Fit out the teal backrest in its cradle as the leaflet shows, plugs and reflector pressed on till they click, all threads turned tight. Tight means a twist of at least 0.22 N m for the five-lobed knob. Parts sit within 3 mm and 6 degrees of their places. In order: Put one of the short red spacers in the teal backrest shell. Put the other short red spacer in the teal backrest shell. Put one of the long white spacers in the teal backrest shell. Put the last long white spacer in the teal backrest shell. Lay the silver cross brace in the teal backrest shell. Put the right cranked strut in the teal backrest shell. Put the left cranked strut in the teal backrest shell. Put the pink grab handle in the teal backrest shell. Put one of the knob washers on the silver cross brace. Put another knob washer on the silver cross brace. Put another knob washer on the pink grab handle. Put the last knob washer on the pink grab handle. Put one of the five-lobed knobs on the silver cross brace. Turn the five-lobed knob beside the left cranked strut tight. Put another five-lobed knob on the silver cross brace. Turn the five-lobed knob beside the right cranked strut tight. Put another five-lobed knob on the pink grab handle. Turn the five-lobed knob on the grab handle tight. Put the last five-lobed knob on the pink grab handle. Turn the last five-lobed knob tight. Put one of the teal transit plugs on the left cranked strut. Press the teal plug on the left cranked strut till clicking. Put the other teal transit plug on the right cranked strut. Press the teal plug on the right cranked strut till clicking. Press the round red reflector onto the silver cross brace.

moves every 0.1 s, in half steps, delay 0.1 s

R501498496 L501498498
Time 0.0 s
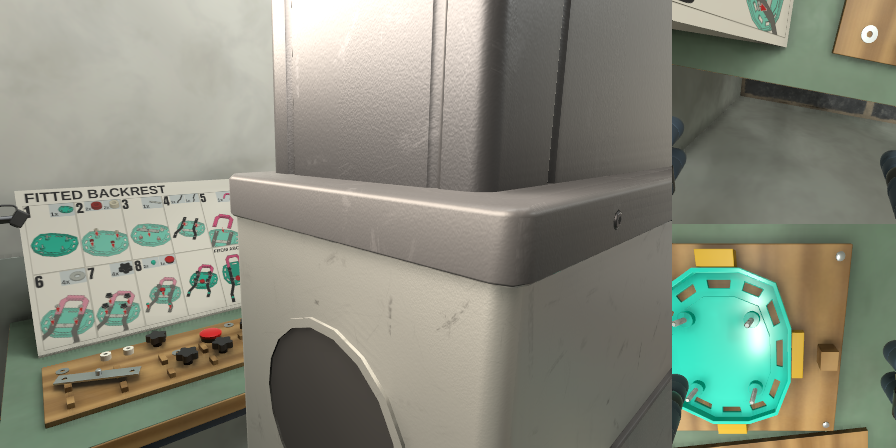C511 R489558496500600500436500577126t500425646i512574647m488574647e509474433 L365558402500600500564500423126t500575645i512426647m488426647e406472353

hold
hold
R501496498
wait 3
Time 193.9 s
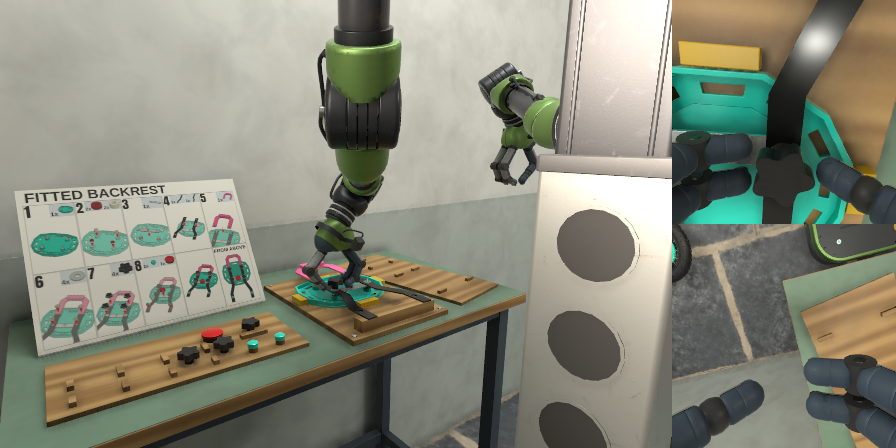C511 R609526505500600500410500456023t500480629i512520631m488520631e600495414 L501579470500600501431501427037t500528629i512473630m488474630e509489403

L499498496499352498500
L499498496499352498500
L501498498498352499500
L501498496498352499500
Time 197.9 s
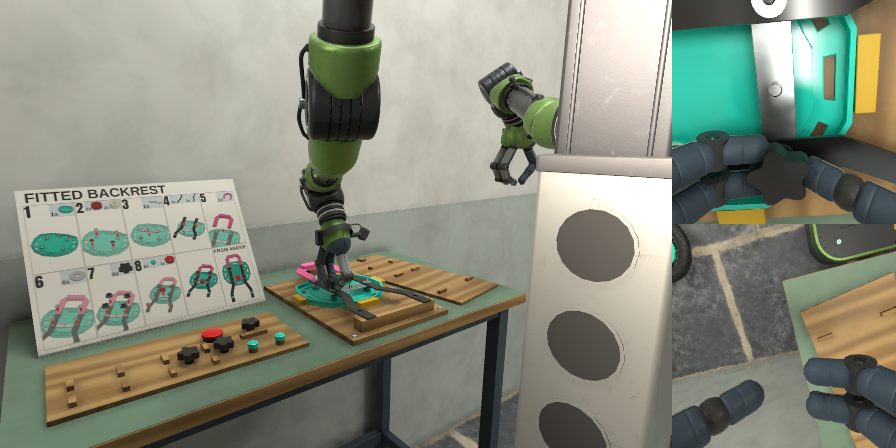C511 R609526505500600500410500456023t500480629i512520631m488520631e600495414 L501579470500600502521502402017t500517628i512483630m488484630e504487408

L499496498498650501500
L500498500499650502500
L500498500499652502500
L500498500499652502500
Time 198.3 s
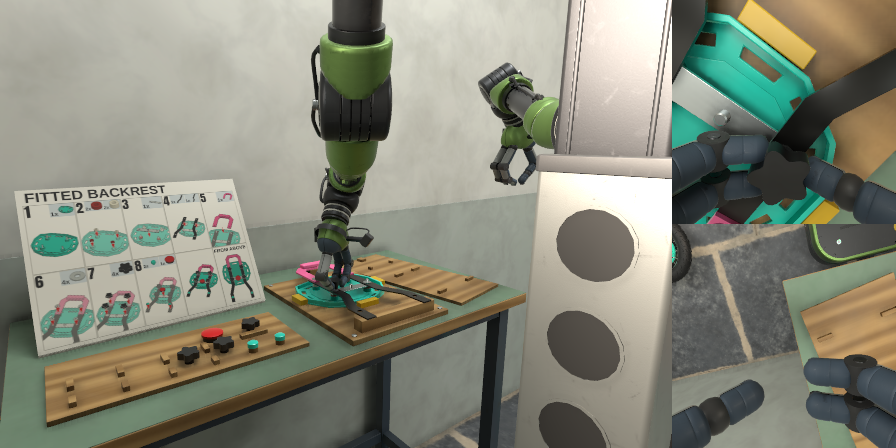C511 R609526505500600500410500456023t500480629i512520631m488520631e600495414 L500579470501600501440501420017t500517628i512483630m488484630e509489404

L500498500501652502500
L500498500501650502500
L502498499501650502500
L502498501501652502500
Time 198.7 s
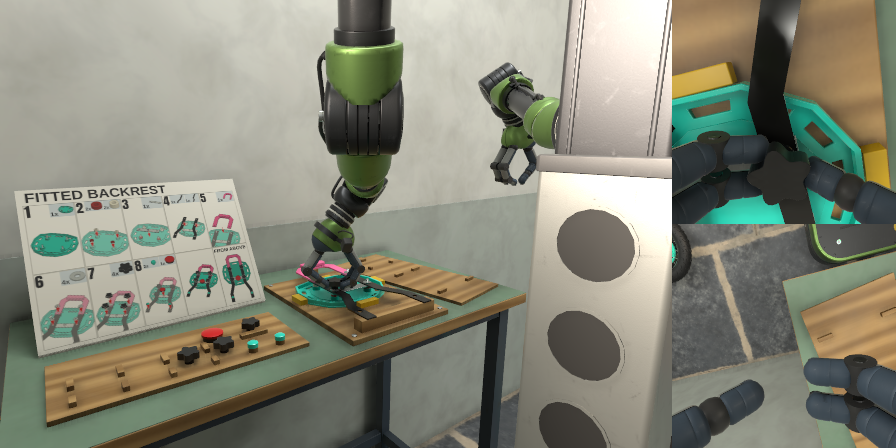C511 R609526505500600500410500456023t500480629i512520631m488520631e600495414 L500579470501600499400501494017t500517628i512483630m488484630e510493391

L502498499502652501500
L502498499502648501500
L502498499504640501500
L502498499504626501500
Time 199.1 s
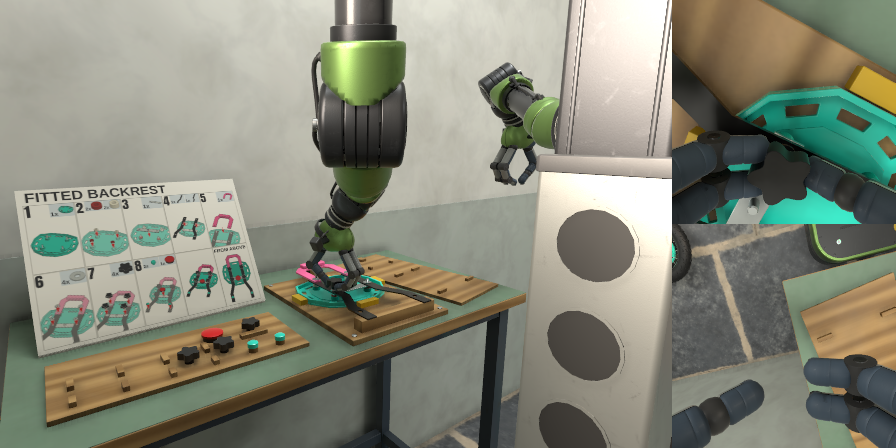C511 R609526505500600500410500456023t500480629i512520631m488520631e600495414 L501579470500600498437502578017t500517628i512483630m488484630e508496377

L501498498504614499500
L500498500504592499500t500494498i500505498m500504499
L499498498t500499500i500501500m500501500
Lt500501500i500499500m500499500
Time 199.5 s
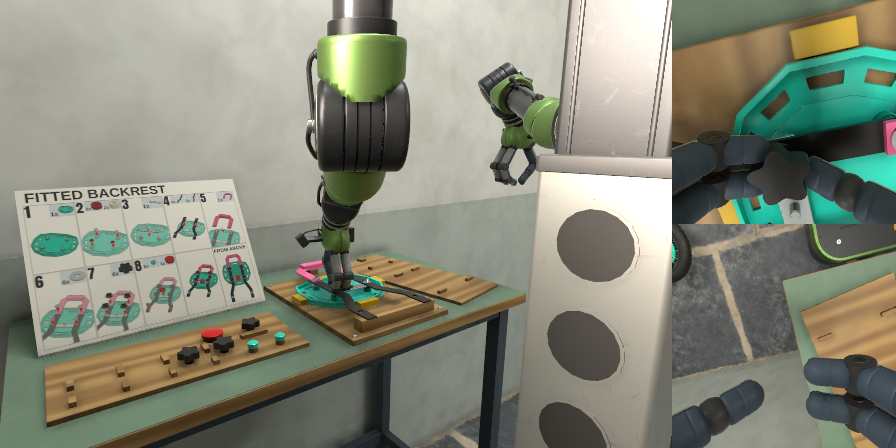C511 R609526505500600500410500456023t500480629i512520631m488520631e600495414 L501579471500600499479501598018t500518629i512483630m488483631e508496371

L499498498502500501500t500502500i500498500m500498500
L501500498500482500500t500503499i500496499m500496499
L501500498500452500500t500506500i500494500m500492500
L501500498500424500500t500508500i500491500m500490500
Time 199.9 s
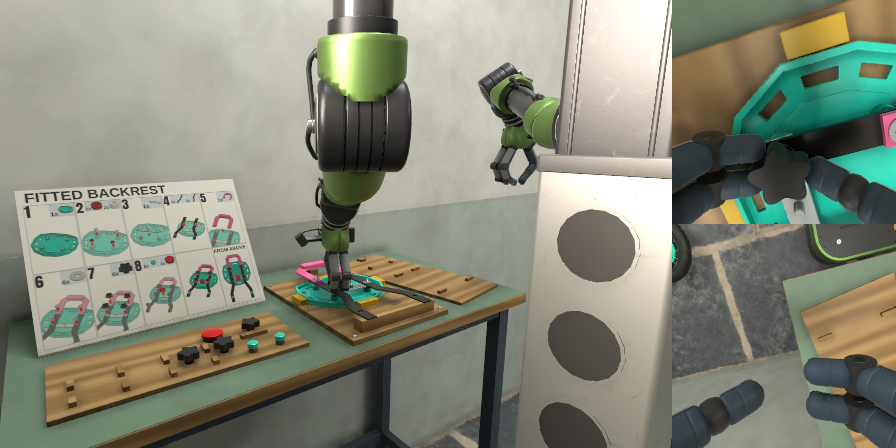C511 R609526505500600500410500456023t500480629i512520631m488520631e600495414 L501579470500600500472500596026t500522628i512479630m488479630e508496371

L499498498500398500500t500506501i500492500m500494500
L500498500501378502500t500503501i500496500
L498498501502362501500i500500501
L499496502502354501500i500501500
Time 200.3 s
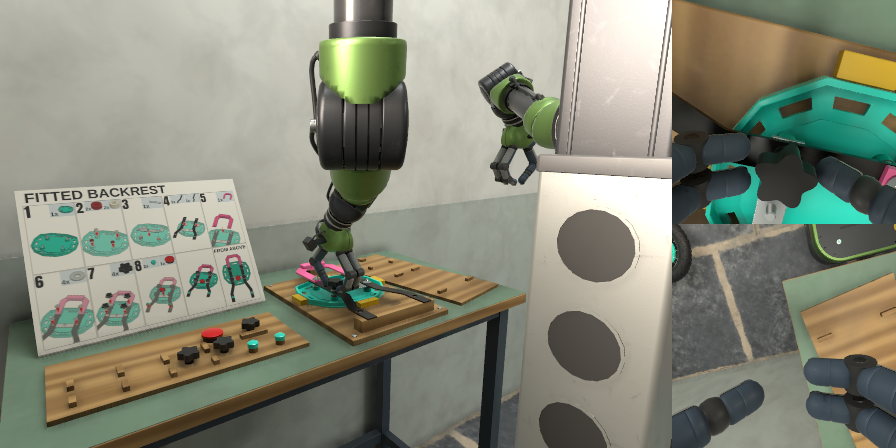C511 R609526505500600500410500456023t500480629i512520631m488520631e600495414 L501579470501600499419501559038t500528629i512472630m488473630e509496378

L498496501501352502500i500501500
L499496498501352502500
L501498498498352501500
L501498496498352501500
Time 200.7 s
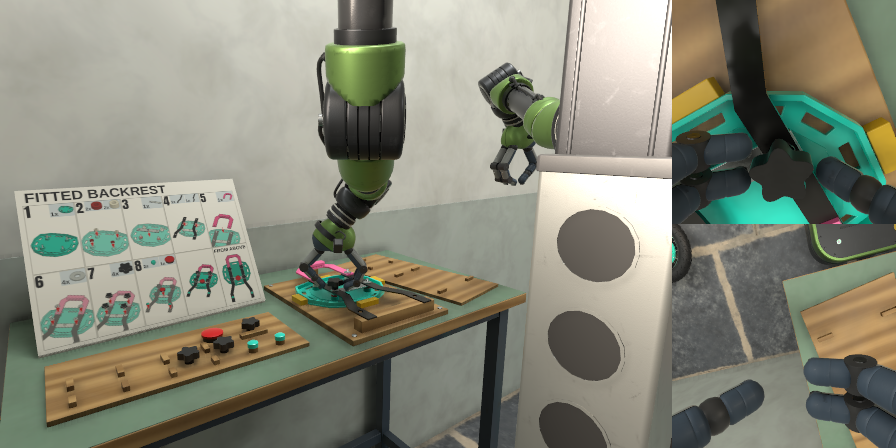C511 R609526505500600500410500456023t500480629i512520631m488520631e600495414 L501579470500600501403500478037t500528630i512473630m488473630e510493393

L501498496498352499500
L501498496498352499500
L501498496499350498500
L501498496499352498500
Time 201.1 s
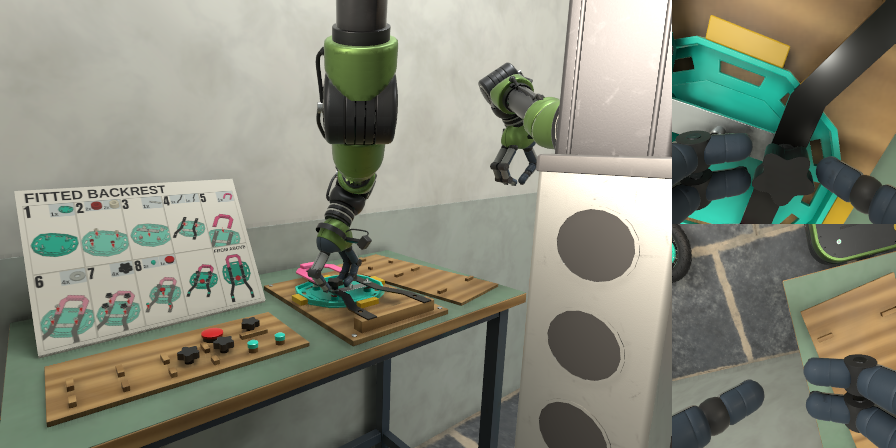C511 R609526505500600500410500456023t500480629i512520631m488520631e600495414 L501579470500600501454501411037t500528630i512473630m488473630e508488406

L499498496499352498500
L499498496499352498500
L499498498499352498500
L501498498499352498500
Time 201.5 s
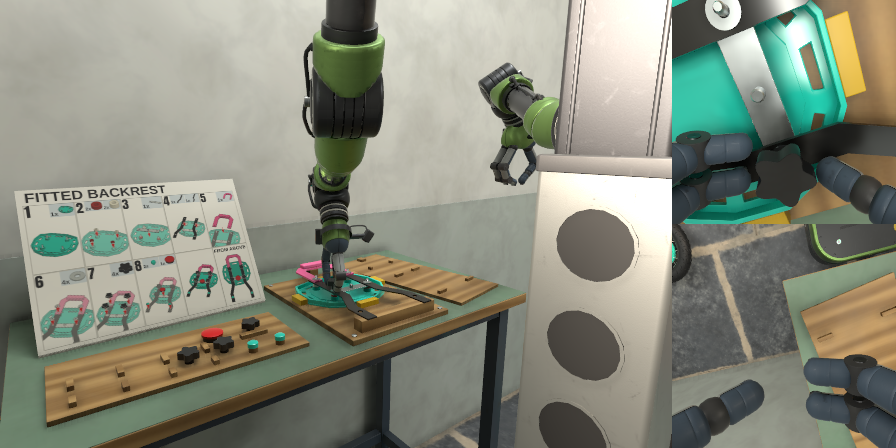C511 R609526505500600500410500456023t500480629i512520631m488520631e600495414 L501579470500600501537501407037t500528630i512473630m488473630e503487408

L501498498499352498500
L501498496499352498500
L501498496499352498500
L501500496500352500500
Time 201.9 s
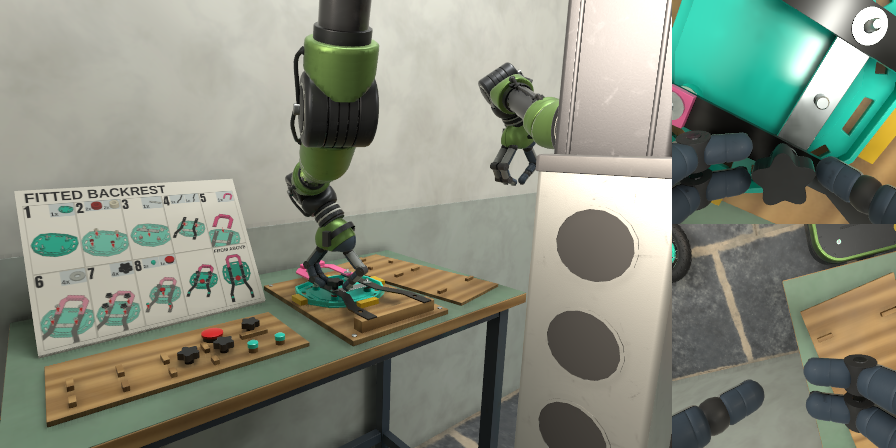C511 R609526505500600500410500456023t500480629i512520631m488520631e600495414 L501579470499600500597500478037t500528630i512473630m488473630e501491397

L501500498500352500500
L501500498502352499500
L501498498502354499500
L501498498502356501500
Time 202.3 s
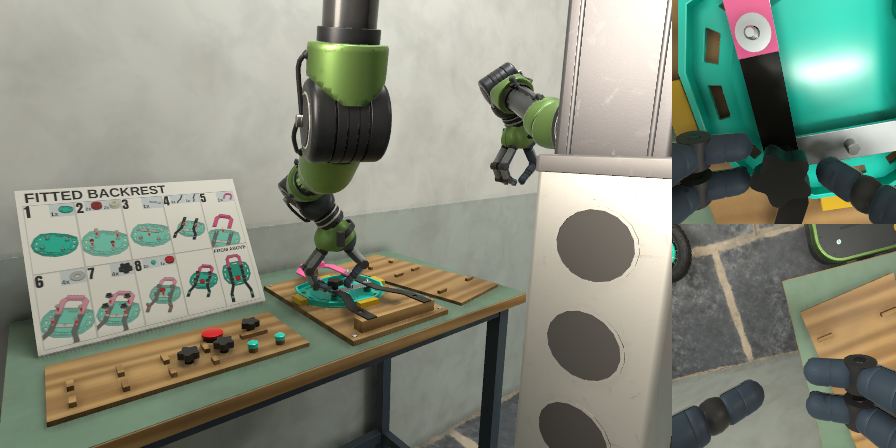C511 R609526505500600500410500456023t500480629i512520631m488520631e600495414 L501579470500600499581501559037t500528630i512473630m488473630e504495382

L500498500502362501500t500495500i500505500m500505500
L501498502504378501500
L501498502504392501500t500495500i500505500m500505500
L501498502502410501500t500500499i500505500m500505500
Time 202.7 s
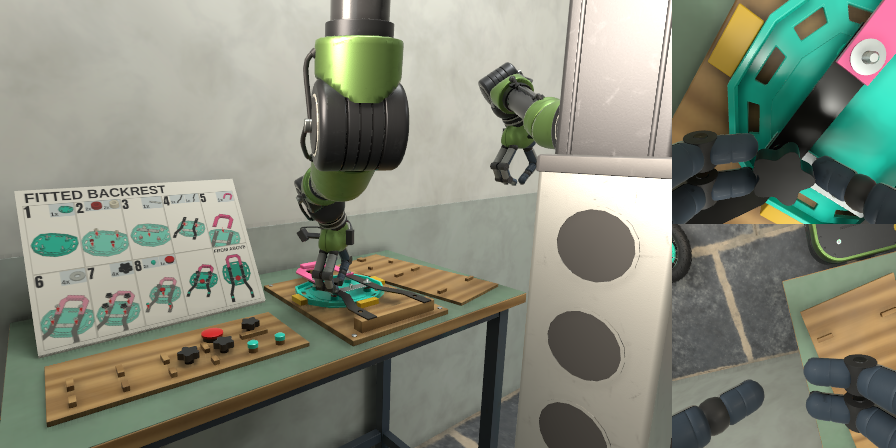C511 R609526505500600500410500456023t500480629i512520631m488520631e600495414 L501579470500600499530501596029t500524630i512477631m488477631e507496372

L500500500502440501500t500498498i500501499m500502499
Lt500493497i500503498m500504498
L502498499t500490496i500504498m500505497
Lt500493498m500505498
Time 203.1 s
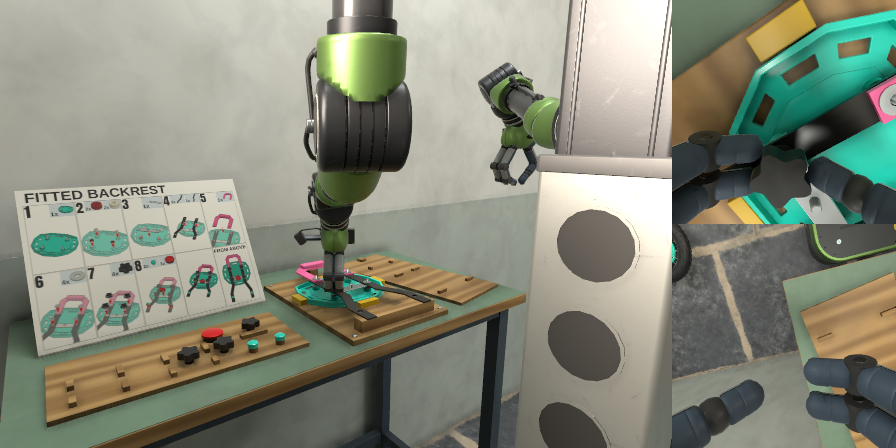C511 R609526505500600500410500456023t500480629i512520631m488520631e600495415 L501579471500600500504500600025t500521628i512479630m488478630e507497371

Li500505499m500506498
Lt500494498m500507498
Li500505498
L501498498500510500500m500507497
L501498498499538498500
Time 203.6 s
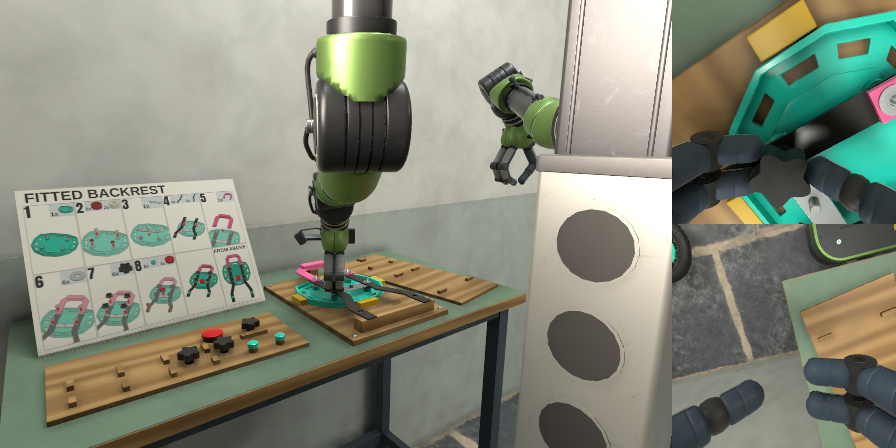C511 R609526505500600500410500456023t500480629i512520631m488520631e600495414 L501579471500600500505500600025t500521629i512480630m488479631e507497371

L501498498499568498500
L501498498500594500500
L501498498500614500500
L501498498500632500500
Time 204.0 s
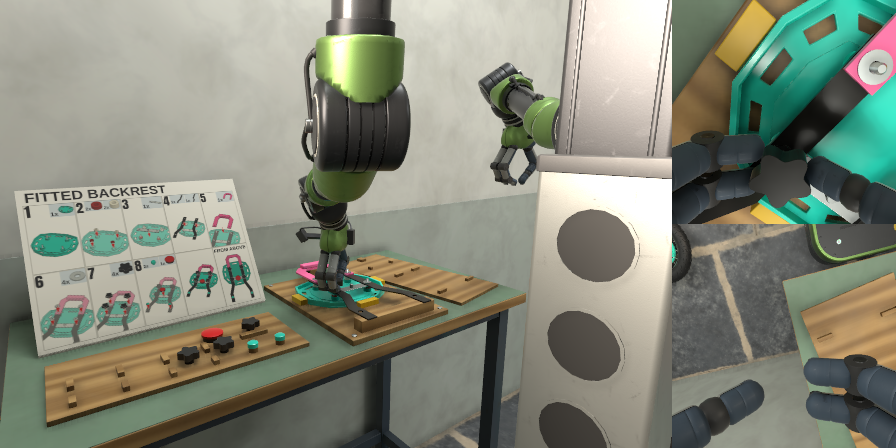C511 R609526505500600500410500456023t500480629i512520631m488520631e600495414 L501579470500600499549501587024t500521629i512480630m488479630e506496374

L501498498501642498500
L501498498501648498500
L501498496501650498500
L501498496500650500500
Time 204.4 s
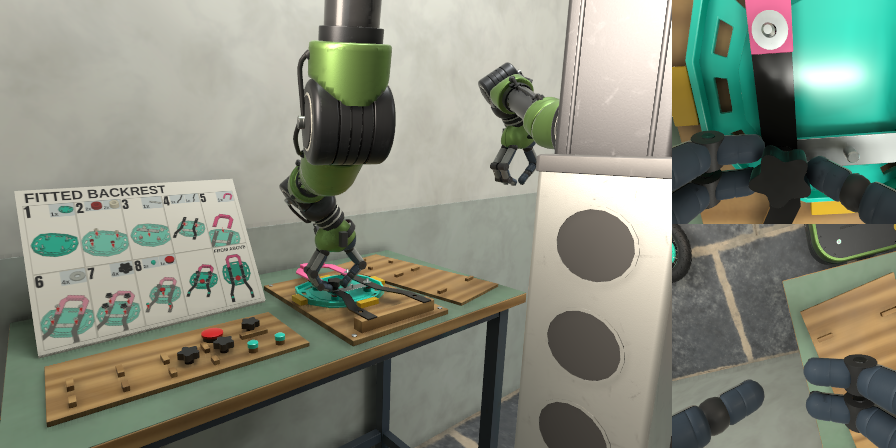C511 R609526505500600500410500456023t500480629i512520631m488520631e600495414 L501579470500600500597500522024t500521629i512480630m488479630e503494387

L501498496500650500500t500492497i500505498m500507497
L501498496498650501500t500491496i500506498m500508496
L499498496498650499500m500509496
L499496498498650501500
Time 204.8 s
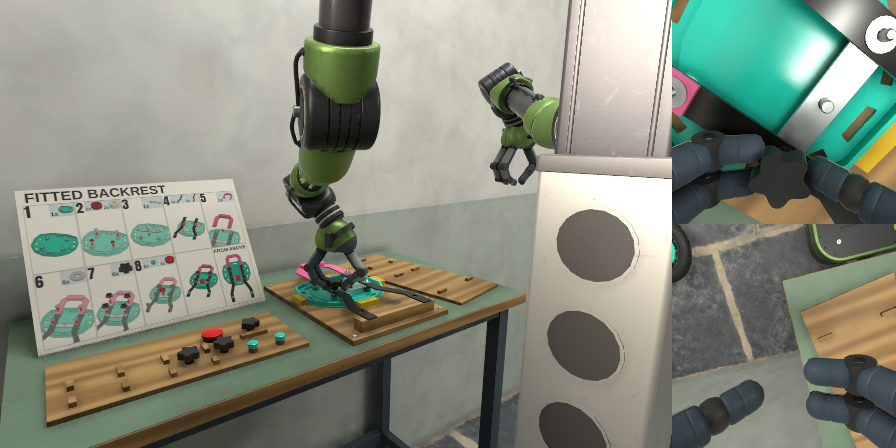C511 R609526505500600500410500456023t500480629i512520631m488520631e600495414 L501579470500600501580501440024t500521629i512481630m488479630e501490401

L499496498498648501500t500493497i500505498m500508497
L499496498498648501500t500492496m500509496
L499496498498648501500t500491496i500506498
L499498498498650501500m500510496
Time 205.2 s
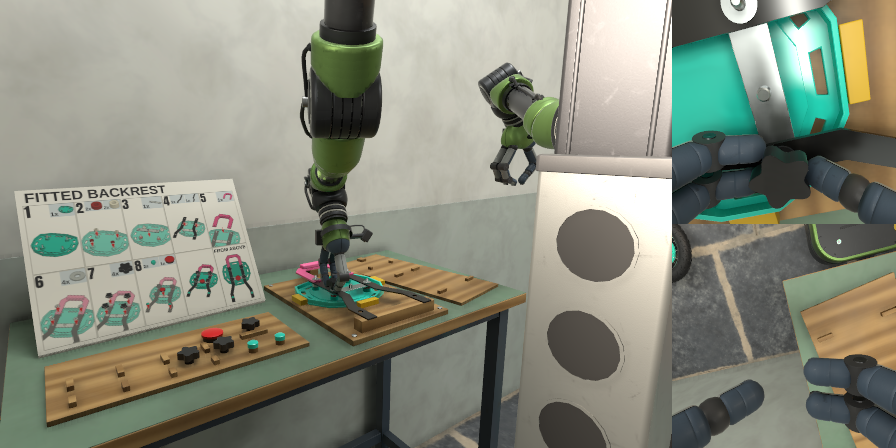C511 R609526505500600500410500456023t500480629i512520631m488520631e600495414 L501579470500600501506501400023t500520629i512481630m488479630e505487409

L499498498500650500500t500492497i500505498m500509496
L498498499500650500500t500495498i500502499m500507497
L498498499500650500500
L498498501501650502500i500502499m500507497
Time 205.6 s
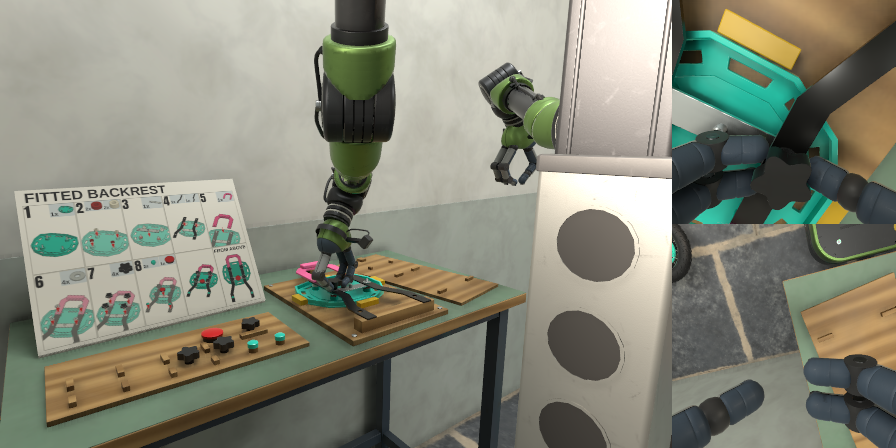C511 R609526505500600500410500456023t500480629i512520631m488520631e600495414 L501579470501600500428501431021t500520629i512483630m488480630e509489402

L498498501501650502500t500494497i500503498m500508496
L500498500501650502500t500495498i500502499m500506497
L500498500501650502500t500495498i500503499m500503499
L502498499500648500500
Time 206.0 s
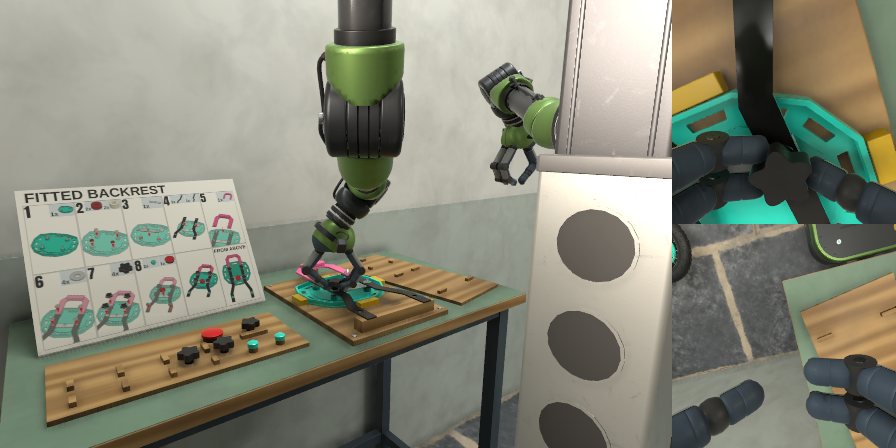C511 R609526505500600500410500456023t500480629i512520631m488520631e600495414 L500579470501600500401501511018t500519628i512483629m488484628e510494388

L502498499502646499500t500493497i500504499
L501498498502642499500t500493496i500505498m500504498
L502498499504630501500t500495497i500504498m500503498
L502498499502616501500t500494497m500504498
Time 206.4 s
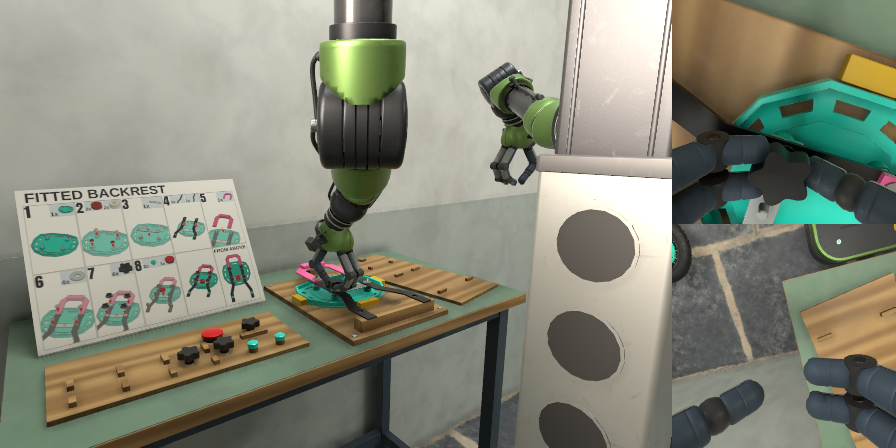C511 R609526505500600500410500456023t500480629i512520631m488520631e600495414 L501579470501600499441501581018t500518628i512483629m488483629e508496375

L502498499502598501500t500495498m500503499
L500498500502566499500t500498499i500501500m500501500
L499498498502532499500t500501500i500499500m500499500
L499498498502506499500t500502500i500498500m500498500
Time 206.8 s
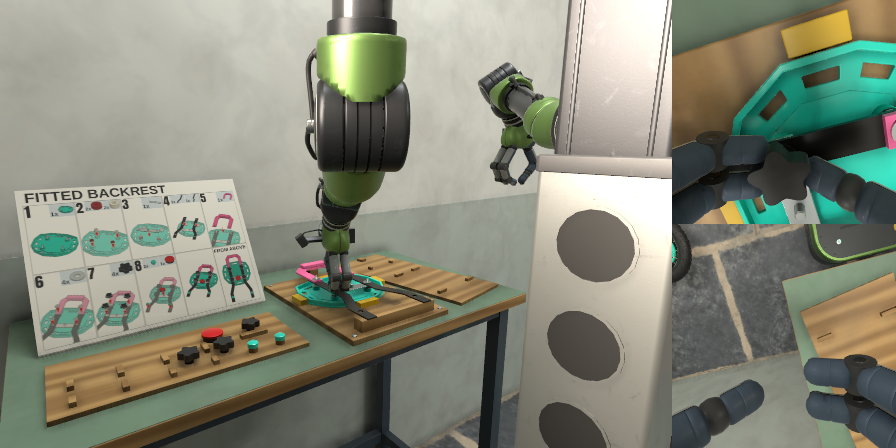C511 R609526505500600500410500456023t500480629i512520631m488520631e600495414 L501579471500600500481500598019t500519628i512482630m488483629e508496371

L501498498500488500500t500503500i500497500m500497500
L501500496500460500500t500504500i500496500m500495500
L499500496500430500500t500506501i500492501m500492501
L499500498501406502500t500505501i500491501m500494501
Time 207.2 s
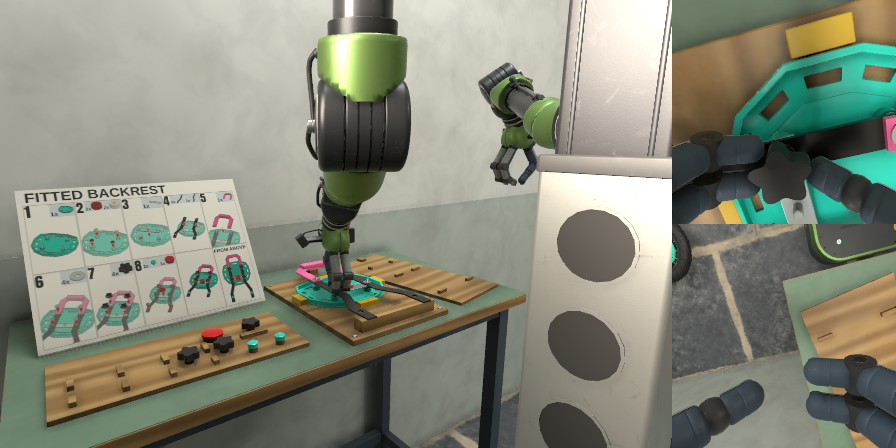C511 R609526505500600500410500456023t500480629i512520631m488520631e600495414 L501579470501600499464501593029t500524629i512478630m488478629e508496372

L500498500501384502500t500504501
L500498500501368502500i500498500
L498496501501356502500i500501500m500499501
L498496501501352502500
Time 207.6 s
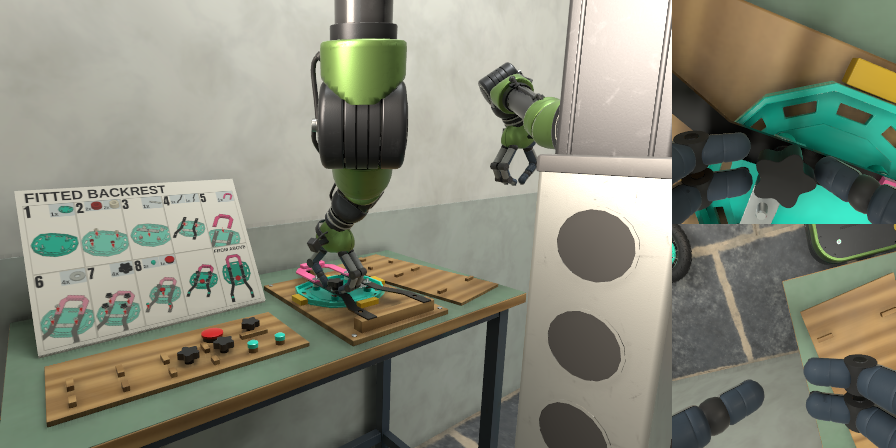C511 R609526505500600500410500456023t500480629i512520631m488520631e600495414 L501579470501600500407501537037t500527630i512473630m488474630e509496381

L499498498501352502500
L499498498501352502500
L499498496498352501500
L499498496498350501500
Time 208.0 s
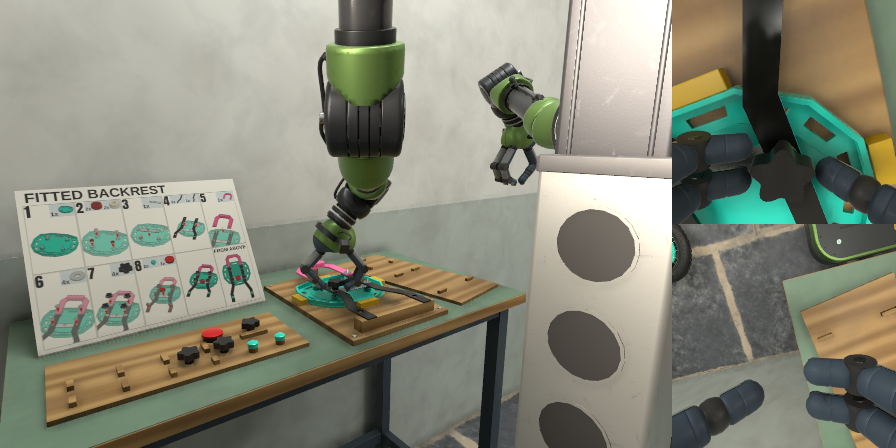C511 R609526505500600500410500456023t500480629i512520631m488520631e600495414 L501579470500600501407500464037t500527630i512473630m488473631e510492396

L501498496498350499500
L501498496499352498500
L501498496499352498500
L499498496499352498500
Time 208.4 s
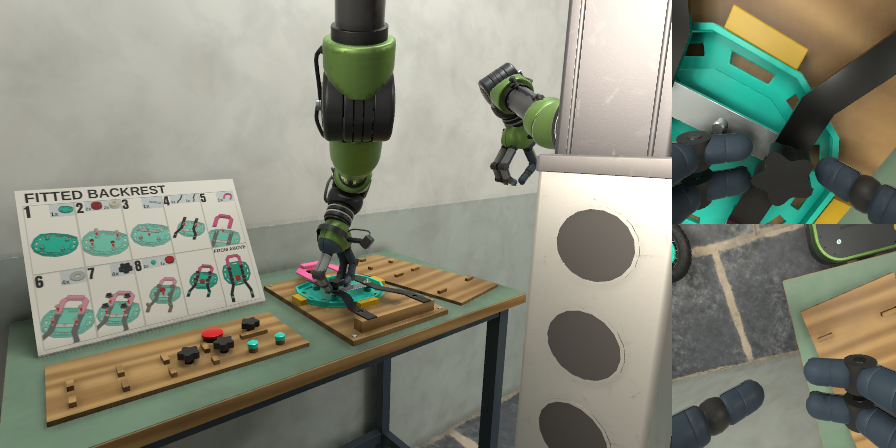C511 R609526505500600500410500456023t500480629i512520631m488520631e600495414 L501579470500600501467501405037t500527630i512473630m488473631e507487407

L499498496498352499500
L499498496499352498500
L501498496500352500500
L501498498500352500500
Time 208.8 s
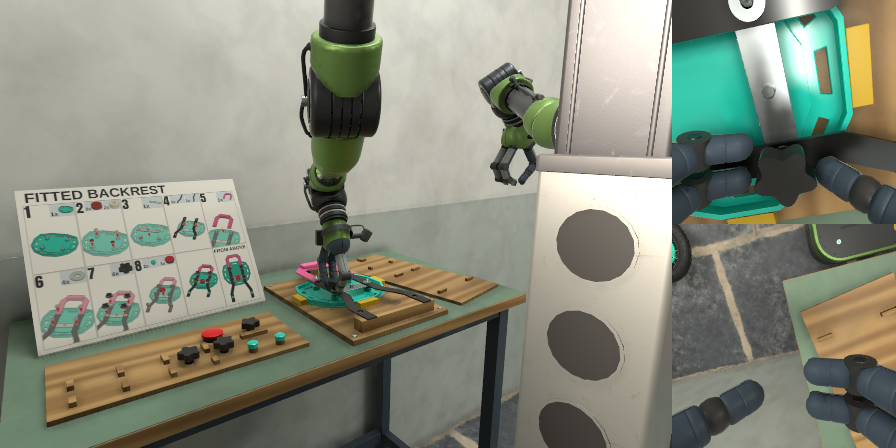C511 R609526505500600500410500456023t500480629i512520631m488520631e600495414 L501579470500600501551501414037t500527630i512473630m488473631e502487407

L501498498499352498500
L501498498499352498500
L501498498501352498500
L501498498502352499500
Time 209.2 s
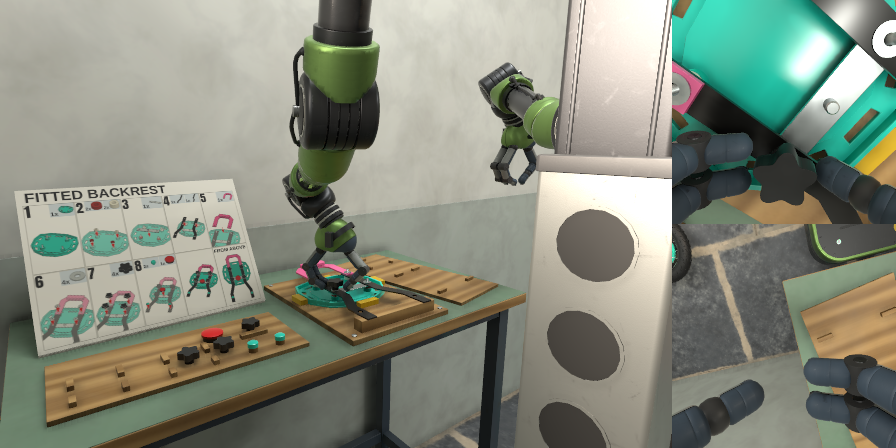C511 R609526505500600500410500456023t500480629i512520631m488520631e600495414 L501579470500600500600500493037t500527630i512473630m488473631e501492395

L501500498502352499500
L501500498500354500500
L501500498502356499500
L499498498502360501500t500496500i500504500m500504500
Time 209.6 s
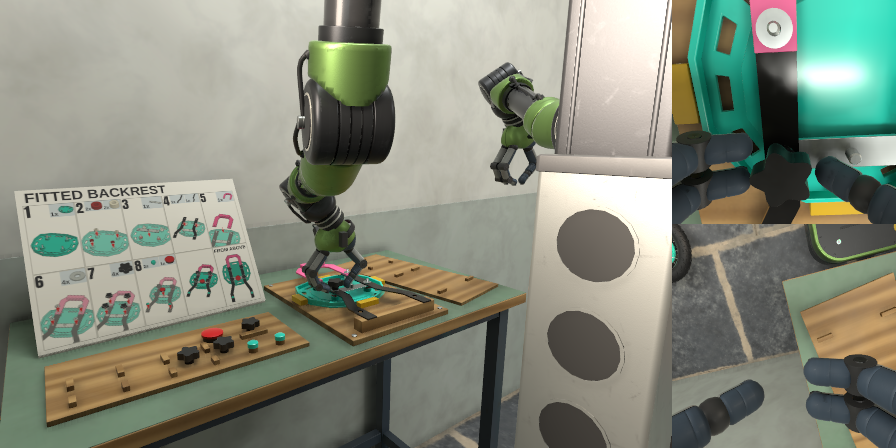C511 R609526505500600500410500456023t500480629i512520631m488520631e600495414 L501579470500600499578501562037t500527630i512473630m488473631e505496380

L500498500502372501500t500495500i500505500m500505500
L500498500502386501500t500495500i500505500m500505500
L501498502502402501500t500500499i500505500m500505500
L501498502502432501500t500499499i500501500m500501499
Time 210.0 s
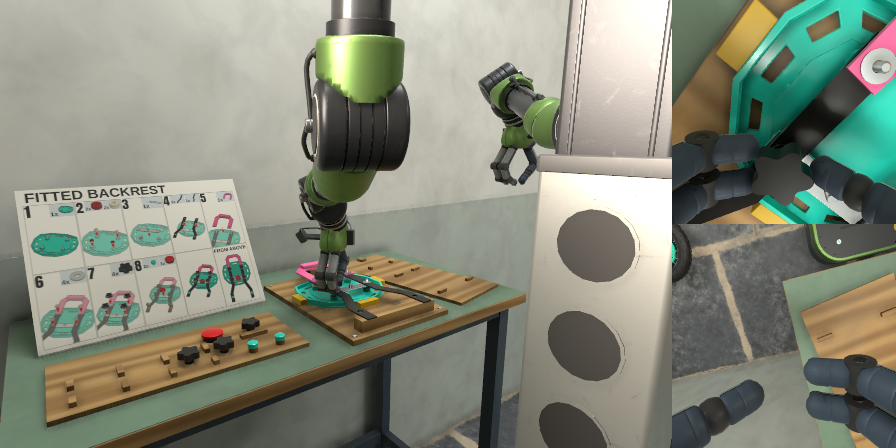C511 R609526505500600500410500456023t500480629i512520631m488520631e600495414 L501579470500600499520501598029t500524630i512478631m488478631e507496372

L502498501t500494497i500502499m500503498
Lt500490496i500504498m500506497
Lt500492497
Li500505498
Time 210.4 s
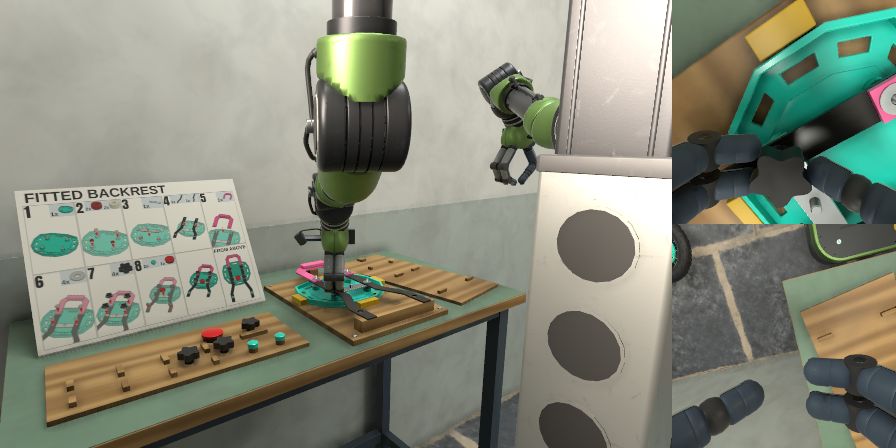C511 R609526505500600500410500456023t500480629i512520631m488520631e600495415 L501579471500600500504500600026t500522629i512479630m488478630e507496371

hold
hold
hold
L501496498
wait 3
L501496496500530500500
L501496496500564500500
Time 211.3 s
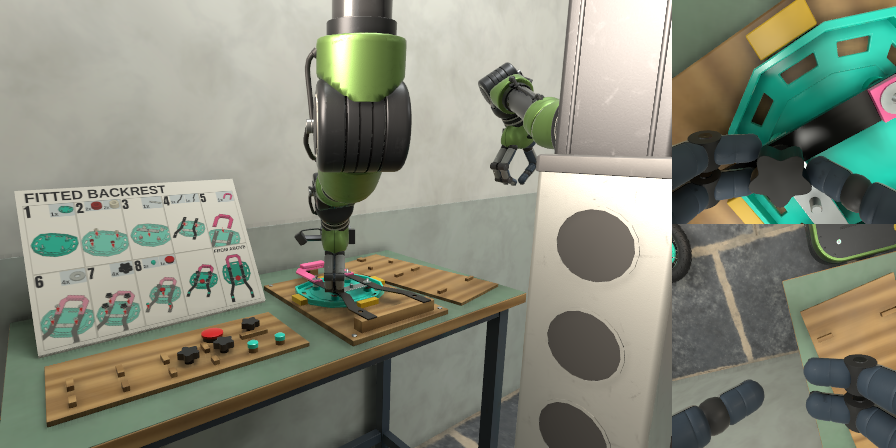C511 R609526505500600500410500456023t500480629i512520631m488520631e600495414 L501579471500600500505500600026t500522629i512479630m488478630e507496371

L501496498502592499500
L501498498501612498500t500492496i500506497m500507497
L501498498501628498500t500490496i500507497m500508497
L501496498501640498500t500493497i500505498m500506498
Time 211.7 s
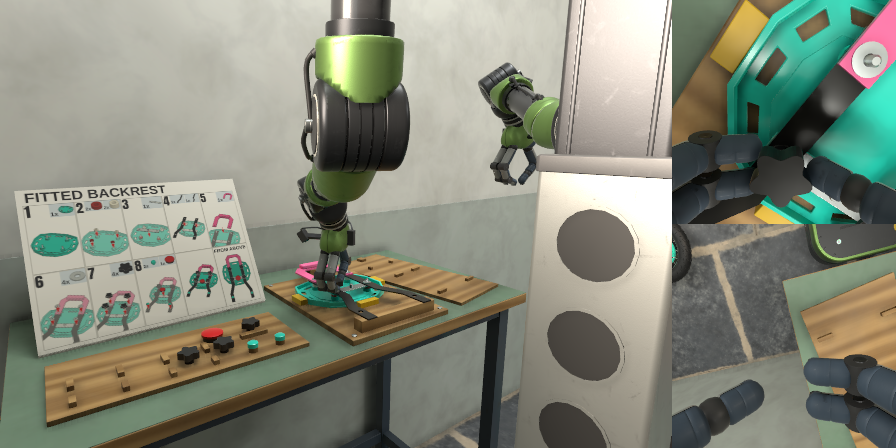C511 R609526505500600500410500456023t500480629i512520631m488520631e600495414 L501579470500600499554501584026t500522629i512479630m488479630e506496376

L501496498502646499500t500492497i500506498
L501496498502648499500t500493497i500505498
L501496498500650500500
L499496496499650498500i500506497m500507497
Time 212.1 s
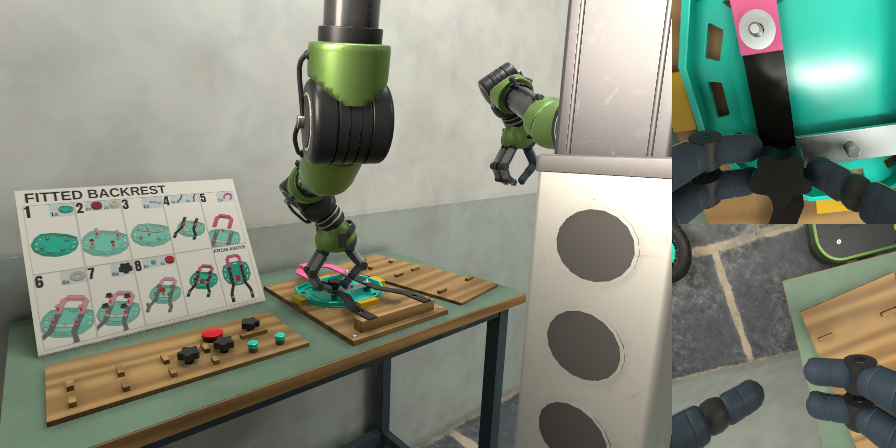C511 R609526505500600500410500456023t500480629i512520631m488520631e600495414 L501579470499600501599501516026t500522629i512479630m488479631e502494390

L499496496498650499500t500491496i500507497
L499496496498650501500t500490495m500508496
L499496498498650501500
L499496498498650501500
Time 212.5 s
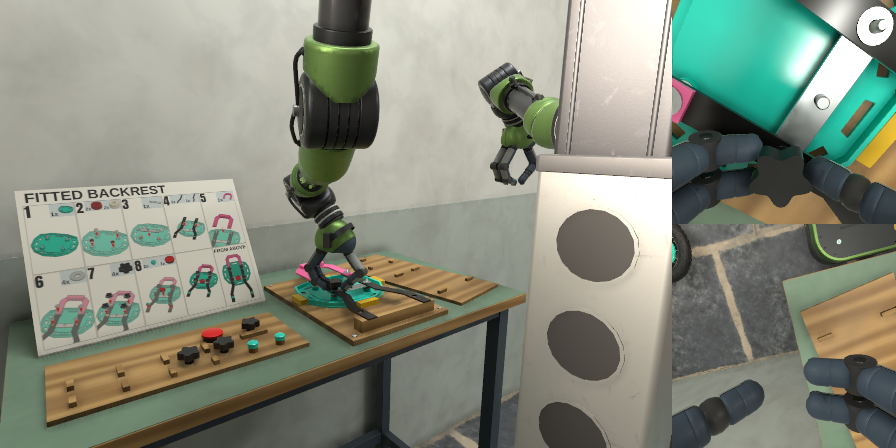C511 R609526505500600500410500456023t500480629i512520631m488520631e600495414 L501579470500600501576501435025t500521629i512479630m488479630e502489404

L499496498498650501500i500508496
L499496498499650502500
L499496498501650502500
L499496498501650502500
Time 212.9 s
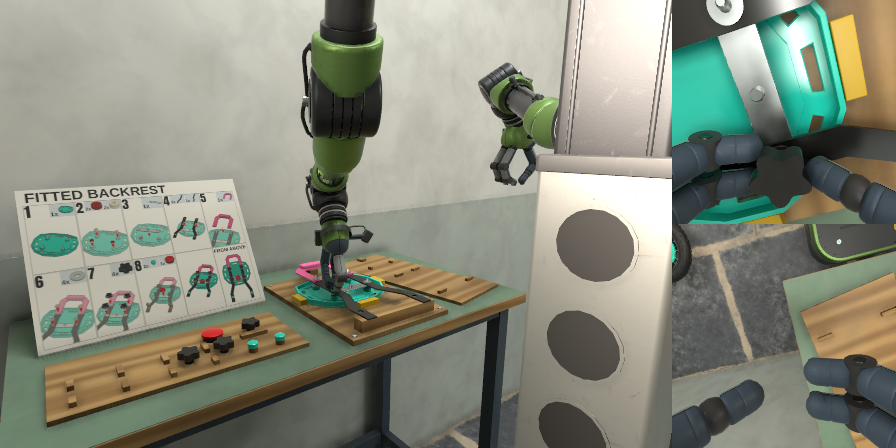C511 R609526505500600500410500456023t500480629i512520631m488520631e600495414 L501579470501600500500500400025t500521629i512479630m488479630e506487409

L499496498501650502500
L498496501501650502500
L498496501501650502500
L498496501502650501500
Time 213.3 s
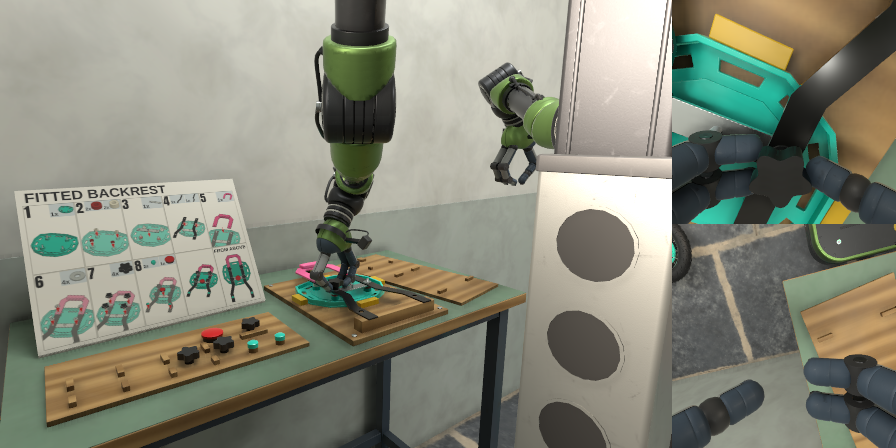C511 R609526505500600500410500456023t500480629i512520631m488520631e600495414 L501579470501600500417501444025t500521629i512479630m488479630e510490400

L500498500502652501500
L500496500502652501500
L500496500502652501500
L502496499504648499500
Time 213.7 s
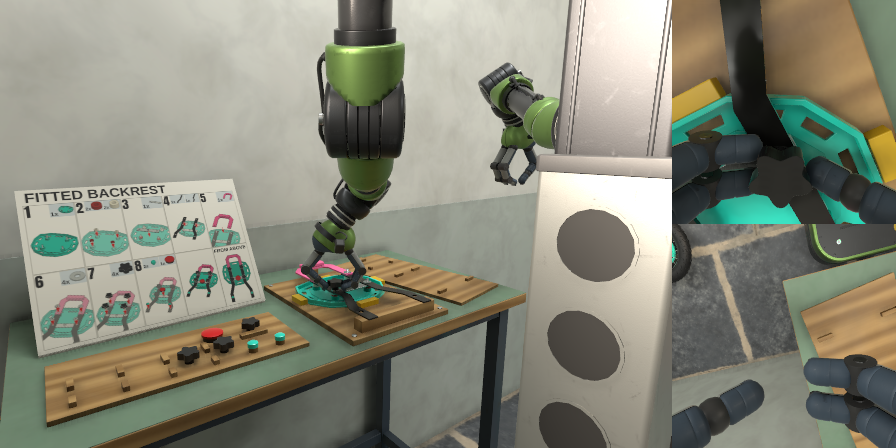C511 R609526505500600500410500456023t500480629i512520631m488520631e600495414 L501579470501600499401501517025t500521629i512479630m488479630e510495385

L502496499504644499500
L502496499504632499500
L502496499504620499500
L502496499504606499500t500492497i500506497m500507497
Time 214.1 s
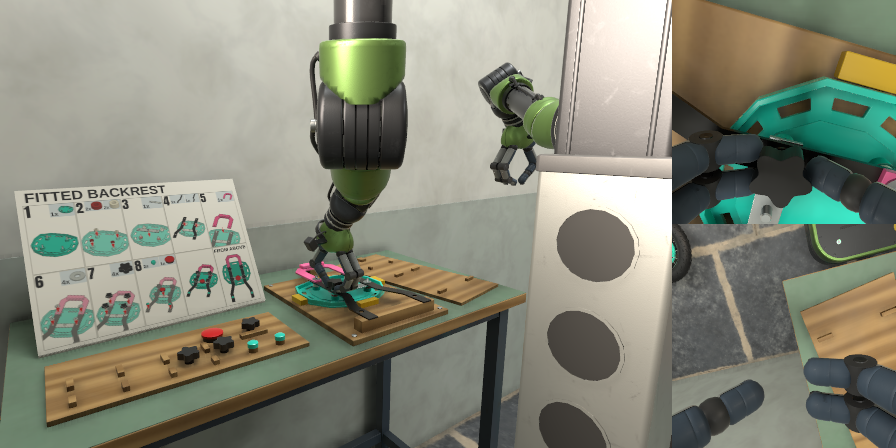C511 R609526505500600500410500456023t500480629i512520631m488520631e600495414 L501579470500600498444502583025t500522629i512479630m488479630e508496374

L502496499506574498500t500497499i500503499m500503499
Lt500501500i500499500m500499500
L501496498504510499500t500502500i500498500m500498500
L501498498502494499500t500503500i500497500m500497500
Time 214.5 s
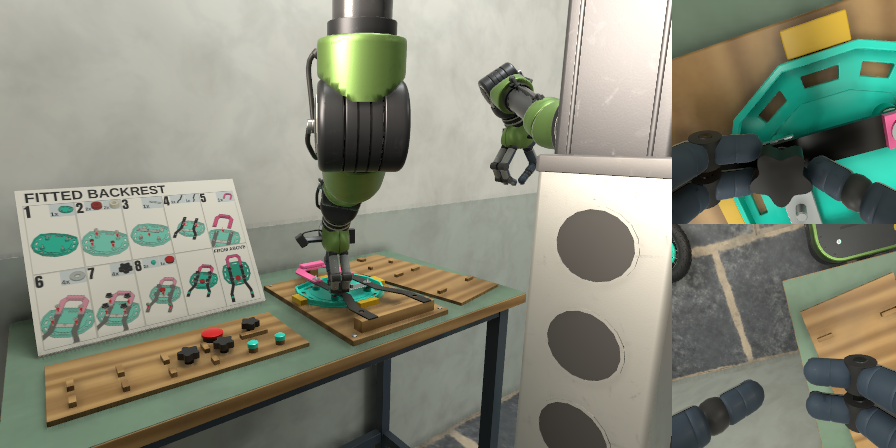C511 R609526505500600500410500456023t500480629i512520631m488520631e600495414 L501579470500600500481500598028t500523629i512478630m488478631e508496371

L501498498500466500500t500503500i500497500m500496500
L501500498500436500500
L500498500500410500500
L500498500502388499500t500501500i500499500
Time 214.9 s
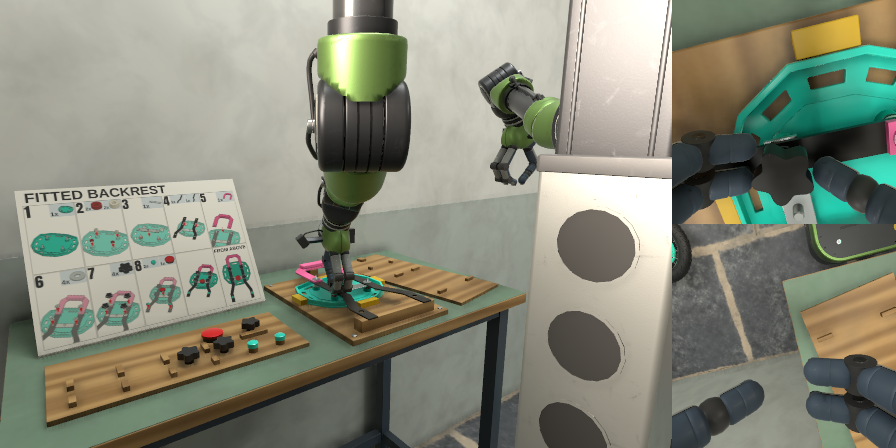C511 R609526505500600500410500456023t500480629i512520631m488520631e600495414 L501579470500600499460501592035t500526630i512475631m488474631e508496373

L498498501502372501500i500499500
L498498501502360501500
L498498501501354502500
L499496498501352502500
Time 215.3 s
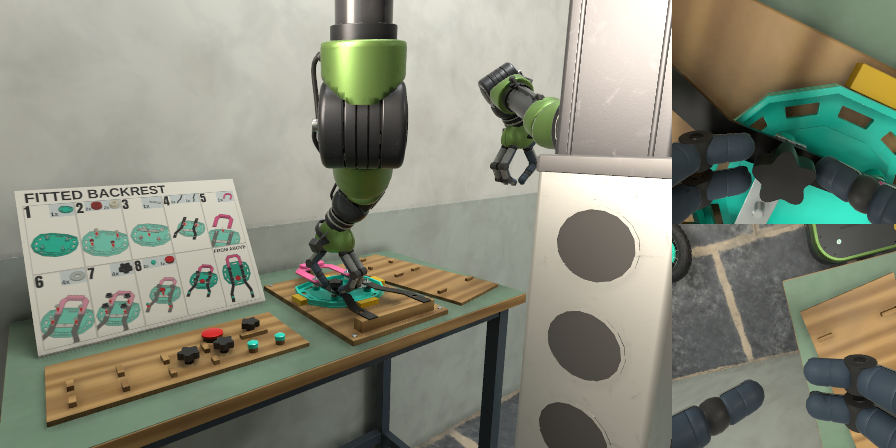C511 R609526505500600500410500456023t500480629i512520631m488520631e600495414 L501579470501600500409501542036t500527629i512474631m488473631e509495383

L499496498498352501500
L501498498498352501500
L501498498498354499500
L501498496498354499500
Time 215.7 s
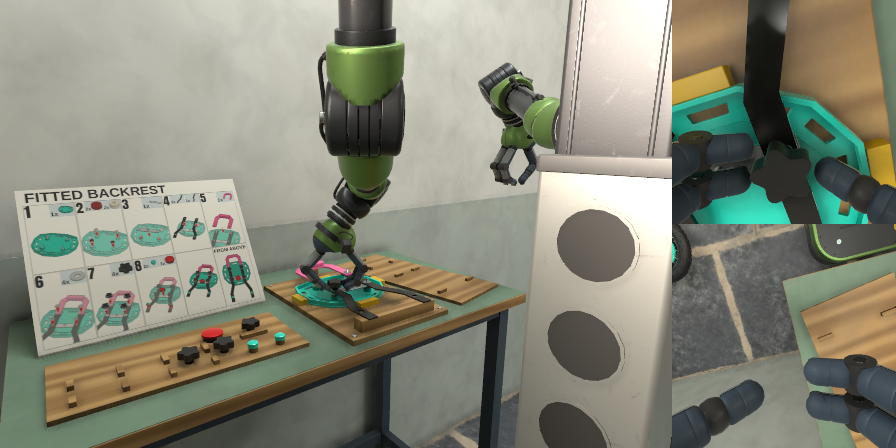C511 R609526505500600500410500456023t500480629i512520631m488520631e600495414 L501579470500600501409501458036t500527629i512474631m488473631e510491399

L501498496499354498500
L501498496500352500500
L499498496498352501500
L499496496498354499500
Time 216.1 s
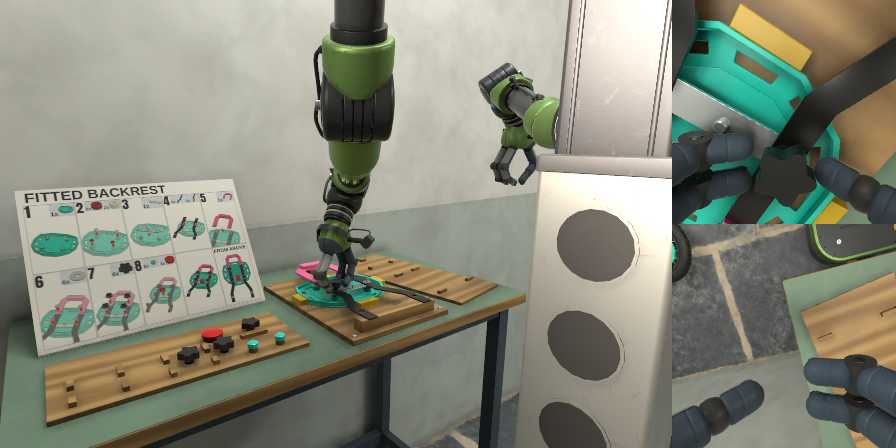C511 R609526505500600500410500456023t500480629i512520631m488520631e600495414 L501579470500600501482501402036t500527629i512474631m488473631e507487408

L499498496499354498500
L501498496499354498500
L501500496500354500500
L501498498499354498500
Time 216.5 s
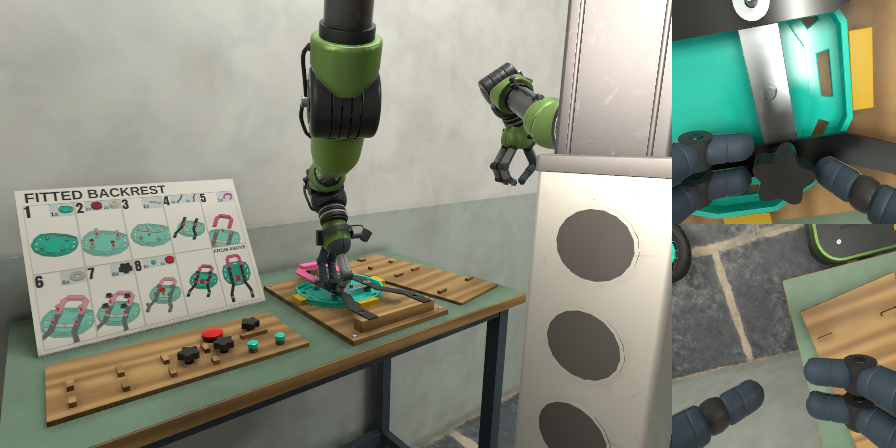C511 R609526505500600500410500456023t500480629i512520631m488520631e600495414 L501579470499600500562501422036t500527629i512474631m488473631e502488405

L501498498499354498500t500497500i500503500m500504500
L501498498501352498500t500495500i500505500m500505500
L501498498502358499500t500495500i500505500m500505500
L503498497502396499500t500495500i500505500m500505500
